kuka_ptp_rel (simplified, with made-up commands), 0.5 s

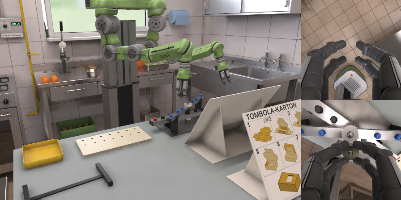R joints -19 10 72 23 131 132 -142, 559 -32 167, 0 -1 -100, 39 -92 1, 6, tips 19 -11 145, 18 11 145, -18 11 145, -18 -12 145. L joints 37 -17 73 53 143 108 -117, 470 508 136, 24 23 -94, 71 -70 1, 18, tips 18 17 146, 18 -17 147, -18 -17 147, -18 17 147. Torso joints 847. Base. Camera 1433 -992 554, -73 61 -31, 64 77 -1

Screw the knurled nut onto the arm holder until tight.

R: PTP_REL {A1 -0.26, A2 0.35, A3 -0.40, A4 -0.07, A5 0.09, A6 -0.16, A7 0.36}
R: GRIP(0.0)
R: SET_thumb({thumb_x -0.8, thumb_y -0.1, thumb_z 0.9})
R: SET_middle({middle_x 0.0, middle_y 1.0, middle_z 0.0})
L: PTP_REL {A1 0.04, A2 0.15, A3 -0.10, A4 -0.12, A5 0.05, A6 -0.05, A7 -0.01}
